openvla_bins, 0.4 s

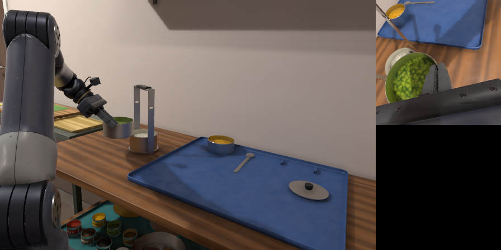R -264 -4 913, 71 69 14, -6 26 -96, 4. Base. Camera 401, 5 -96 -28

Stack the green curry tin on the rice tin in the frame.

165 123 154 127 129 134 0 128 128 128
